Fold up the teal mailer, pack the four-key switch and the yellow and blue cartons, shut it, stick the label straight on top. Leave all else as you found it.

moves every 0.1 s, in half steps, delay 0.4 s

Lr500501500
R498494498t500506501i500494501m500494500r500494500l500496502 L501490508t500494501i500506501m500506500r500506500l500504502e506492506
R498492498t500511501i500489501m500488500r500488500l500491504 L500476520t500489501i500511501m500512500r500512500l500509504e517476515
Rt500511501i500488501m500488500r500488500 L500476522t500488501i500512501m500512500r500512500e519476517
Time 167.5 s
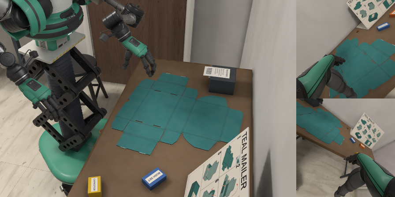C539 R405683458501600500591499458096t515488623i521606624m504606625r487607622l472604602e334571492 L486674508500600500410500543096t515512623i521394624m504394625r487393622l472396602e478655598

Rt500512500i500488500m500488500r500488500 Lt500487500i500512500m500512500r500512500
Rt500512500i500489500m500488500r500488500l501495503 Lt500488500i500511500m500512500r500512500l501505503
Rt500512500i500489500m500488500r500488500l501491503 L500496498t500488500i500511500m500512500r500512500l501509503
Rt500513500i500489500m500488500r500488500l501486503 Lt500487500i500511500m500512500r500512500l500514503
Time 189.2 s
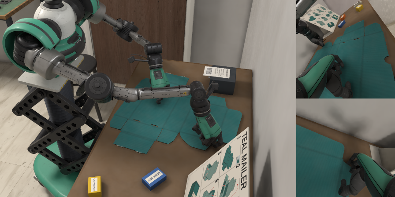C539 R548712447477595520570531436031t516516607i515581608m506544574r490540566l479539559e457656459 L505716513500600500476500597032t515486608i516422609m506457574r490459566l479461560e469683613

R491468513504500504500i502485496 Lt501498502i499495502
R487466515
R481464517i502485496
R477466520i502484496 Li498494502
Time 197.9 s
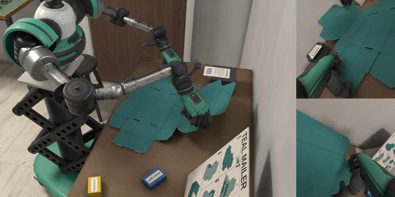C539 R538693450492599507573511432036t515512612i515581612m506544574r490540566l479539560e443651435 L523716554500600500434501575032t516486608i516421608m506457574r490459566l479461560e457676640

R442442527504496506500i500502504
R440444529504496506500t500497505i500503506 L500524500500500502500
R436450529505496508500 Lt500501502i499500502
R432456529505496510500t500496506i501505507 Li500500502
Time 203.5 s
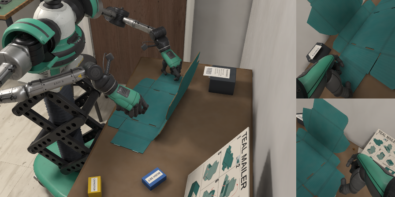C539 R482679450505599516597499476019t516523609i516571612m506544572r490541564l478539558e378635414 L523716554501600500435501576032t516485608i515421609m506457574r490459566l479461560e457676640

R504500500
hold
hold
hold
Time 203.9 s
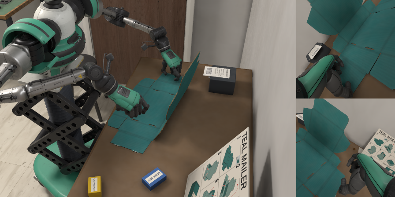C539 R482679449504599516597500476030t516516608i516578609m506544574r490540566l478539560e379635414 L523716554501600500435501576032t516485608i515421609m506457574r490459566l479461560e457676640

R510512531490508497500t499497503i499503504 L500486498
R516520557483512491500 L499450492502504504500
R512514545487510491500i500502503 L504432472500518500500t499500500i500499500
Rt500499501 L500440454500528500500t497500498i501503498
R498500502 L498448446500534500500i501504498
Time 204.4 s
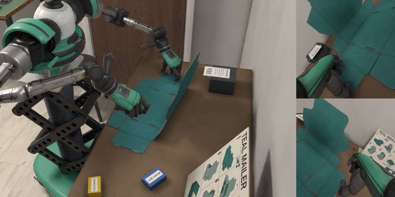C539 R483680451505599514597498474033t515514609i515580610m506544574r490540566l478539560e381635413 L522715554500600500434500576033t518486609i515418611m506457574r490459566l479461560e458676640

L500450444500536500500t498500499
L502452442500536500500
L504454442500536500500i500501500
L502454444500534500500
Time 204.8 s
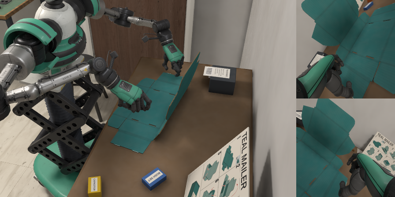C539 R485681457510599508595493470036t515512611i515582613m506544574r490540566l478539560e386636413 L523702546500600501449500586033t517486608i515419609m506457574r490459566l479461560e465674633

L500454448500532500500
L500472468500520500500
L501490488498508500500
hold
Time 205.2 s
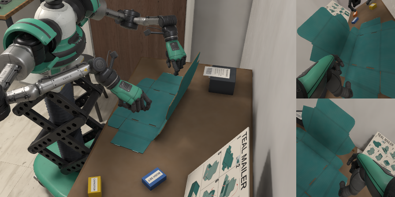C539 R485681457509599508595493470036t515512611i515582613m506544574r490540566l478539560e386636413 L523692533500600501473499596032t516486608i516421609m506457574r490459566l479461560e475672621

L500500502
hold
hold
R498500498
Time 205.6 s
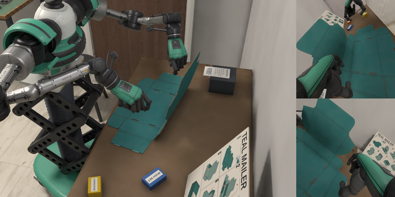C539 R485681457510599508595493470036t515512611i515582613m506544574r490540566l478539560e386636413 L523688529500600500483500599032t516486608i516421609m506457574r490459566l479461560e478670617

R496500500
R496500500
hold
hold
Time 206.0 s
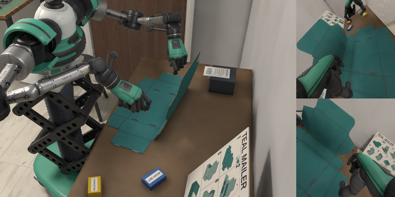C539 R485681457510599508595493470036t515512611i515582613m506544574r490540566l478539560e385636413 L523688529500600500483500598032t516486608i516421609m506457574r490459566l479461560e478671617

hold
B495502491
B487506475
B478511458
B472515446
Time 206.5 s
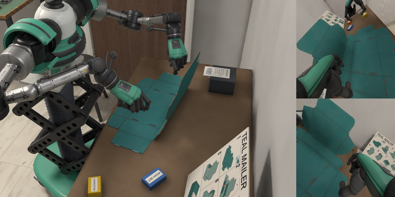C539 R484681457510599508595493470036t515512611i515582613m506544574r490540566l478539560e385636413 L523688529500600500483500598032t516486608i516421609m506457574r490459566l479461560e478671617

B470517440
B471516443
B476513453
B484509468
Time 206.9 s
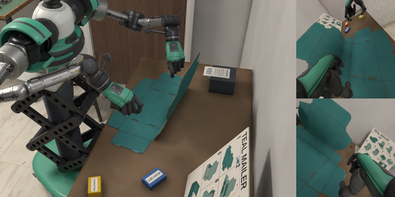C539 R471682453510599507592494462036t515512611i515582613m506544574r490540566l478539560e363636420 L516689522500600500492500600032t516486608i516421609m506457574r490459566l479461560e478671613

R504502498 B493504485
hold
hold
hold
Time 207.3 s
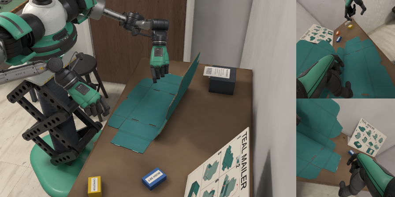C539 R446681452511599505585493448036t515512611i515582613m506544574r490540566l478539560e338636433 L502688513500600500507500600032t516486608i516421609m506457574r490459566l479461560e479671608

hold
hold
hold
hold
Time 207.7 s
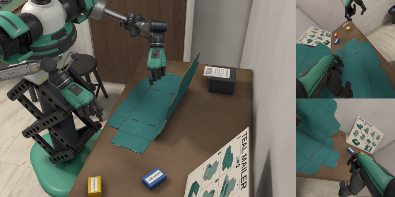C539 R445682451511599505584493447036t515512611i515582613m506544574r490540566l478539560e337636434 L501689511500600500508500600032t516486608i516421609m506457574r490459566l479461560e479671608

R519512533498498502500t501504496i501497495 L512532469500502500500
R533524570496496502500t500503500i500497500 L522562442500504500500
R543532583496494502500t500510498i501490498m500500498r500500498l500500498 L525578434500504500500
R545532583496494502500t500502499i500499499m500499500r500500501l501500500 L524576442500504500500
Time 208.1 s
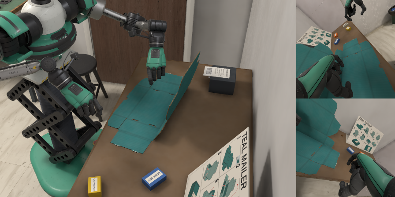C539 R445681452511599505584493447036t515512611i515582613m506544574r490540566l478539560e337636434 L501688511500600500508500600032t516486608i516421609m506457574r490459566l479461560e479671608

R543530583496494502500t500506499i501493497m500500499r500500499l500500499 L513576465
R541528583496494502500t501511498i502490495m500500497r500500497l501501498e608520502 L505572486
R541528585496494502500t500497500i499503500m500500501r500500501l500500501 L500558498
R541528585496494502500t500495498i499506499r500500502 L500540500
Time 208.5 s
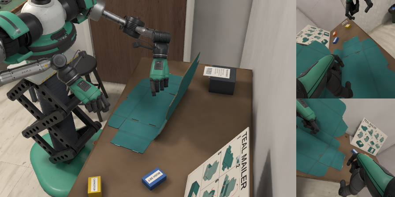C539 R452687465509600503586494450027t515518610i516575611m506544573r490540565l478539559e356640430 L505701500499600500511500599032t516486608i516421609m506457574r490459566l479461560e478673596

R541530583496494502500r500500502l500500502 L500530500
R540532579496492502500e599522536 L498528500
R536538575496492502500e587522539 L498526502
R533548568496490500500e569528541
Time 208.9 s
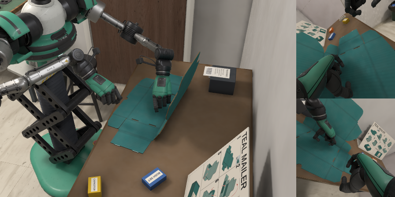C539 R461693483507600501588494453021t516522608i516572608m506543573r490540565l479539559e380646432 L506715497499600500511500599032t516486608i516421609m506457574r490459566l479461560e475677594

R524564554498486498500e543534533
R511574541500484498500e522534522
R504562522500490498500
R502542504500496498500
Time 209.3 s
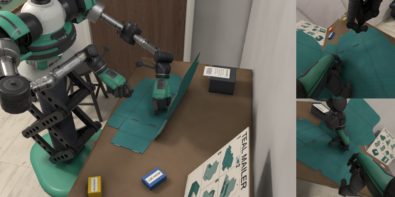C539 R469701500505600498591495459028t516517607i516577607m506543575r490540566l479539560e398651440 L506716497500600499511501599032t515485607i516421608m506457574r490459566l479461560e475677594

R502532498 Lt501501502i500499502
R502526496
R502516498
R502516496t501499500
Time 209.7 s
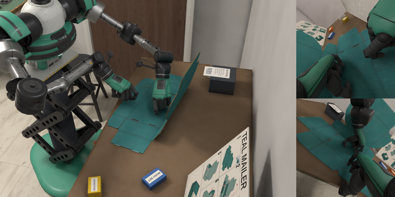C539 R471714508506600497594493466028t516517607i516577607m506543575r490540566l479539560e401657444 L506716497500600499511501599032t515485607i516421608m506457574r490459566l479461560e475678594

Li500499502
Rt502498501 Lt501501503i500499503
R504514496i500500501
R506510494
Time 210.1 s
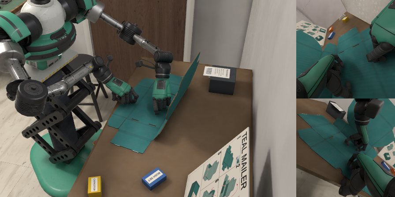C539 R471716508507600498594493467028t515518606i516577607m506543575r490540566l479539560e401658444 L506716497501600499511501599032t515485607i516421608m506457574r490459566l479461560e475678594

R508504493t503498501
R513504491 Li499498502
R517504491t502499500
R519504490 Li499497502
R517504491500500498500
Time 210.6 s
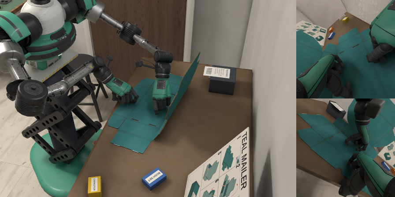C539 R471716507506600498594493467028t515517607i516577607m506543575r490540566l479539560e401658444 L506716497501600499511501599032t515486608i516422609m506457574r490459566l479461560e475678594

R512500493497500490500
R506494494492500481500t500501500e494500496
R504492496492500475500t499502499 Li499496502
R504490496492500475500
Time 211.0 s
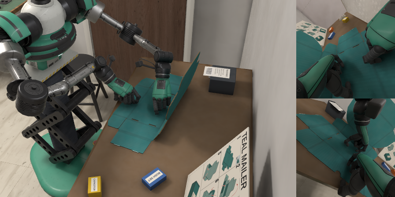C539 R474716506506600498594493467030t518515607i516577608m506543575r490540566l479539560e402658444 L506716497501600499511501599032t515486608i516422609m506457574r490459566l479461560e475678594

R504488496490502475500
R504488496490502473500t498503498
R506486496492500475500t497504498
R508486495492500477500e498502498 Lt502501503
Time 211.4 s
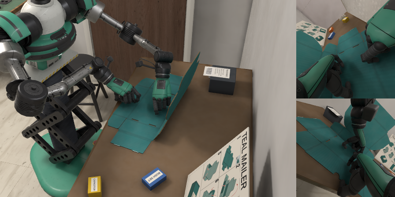C539 R474715506520598493592479468031t518514608i516577608m506543575r490540566l479539560e400659444 L506716497501600499511501599032t515486608i516422609m506457574r490459566l479461560e475678594

R510484493492500481500t497505498e502498500 Li499496502
R512484493495500484500e502496500
R513482491497502488500
R512484493498500494500t500501499 Lt502502502
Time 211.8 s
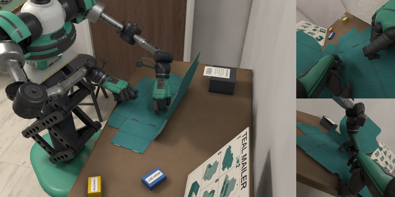C539 R474712506537592487587461469031t517514608i516577608m506543575r490540566l479539560e399661444 L506716497501600499511501599032t515485608i516421609m506457574r490459566l479461560e475677594

R510482495t501498501
R510482495500500498500
R506490496t501498501 Lt502502502
R504498498500500502500
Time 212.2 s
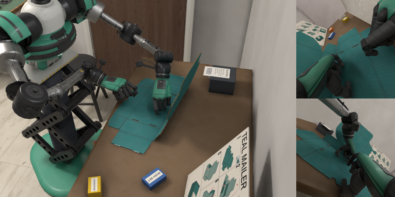C539 R476708505546587483582451470026t514519606i516577608m506543575r490540566l479539560e399660444 L507716497501600499511501599032t515485608i515420609m506457574r490459566l479461560e475677594

R496506500503500508500
R490512503505500514500
R486514505507500517500
R488514505505500518500
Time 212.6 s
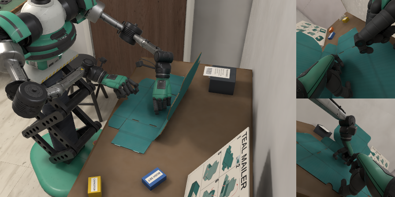C539 R477705505547586483581450471029t516517607i516577608m506543575r490540566l479539560e399659443 L507716497501600499511501599032t515485608i515421609m506457574r490459566l479461560e475677594

R494508502503500512500
Lt503502502
Li500497501
R502502498
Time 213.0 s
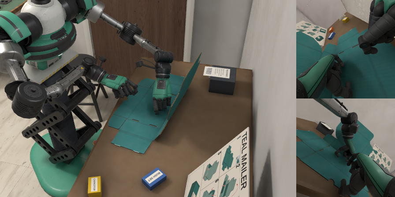C539 R474707506538591487586459469029t516516607i516577608m506543575r490540566l479539560e399659443 L507716497501600499511501599032t515485608i515421609m506457574r490459566l479461560e475677594

hold
hold
hold
R504504498
Lt503503503
